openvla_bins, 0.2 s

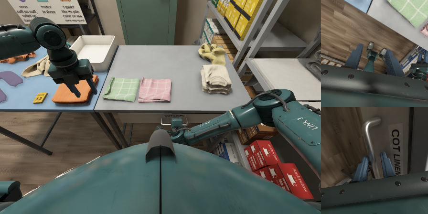R 73 93 698, -1 -16 99, -1 -99 -16, 27. L -279 -55 491, 0 61 79, 97 -20 16, 50. Base. Head 0 53. Camera 1347, 0 -61 -79

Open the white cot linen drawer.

128 128 128 128 128 128 48 128 128 128 128 128 128 117 128 128 128 128 128
